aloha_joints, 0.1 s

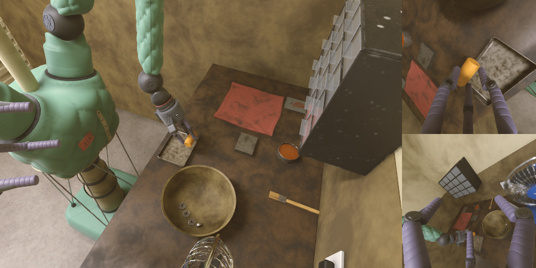R joints 37 -24 23 130 92 64 43, 437 -252 478, 83 55 -7, 54 -83 -12, 102. L joints -4 37 13 127 38 -32 110, 491 122 85, 49 0 -87, -44 -87 -24, 40. Torso joints 356. Camera 727 -358 767, -22 58 -78, 92 38 2
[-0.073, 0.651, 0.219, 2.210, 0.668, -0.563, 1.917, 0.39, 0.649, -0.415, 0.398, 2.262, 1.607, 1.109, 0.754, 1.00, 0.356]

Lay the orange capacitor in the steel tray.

[-0.066, 0.687, 0.319, 2.229, 0.541, -0.687, 2.066, 0.30, 0.648, -0.414, 0.399, 2.261, 1.608, 1.107, 0.754, 1.00, 0.356]
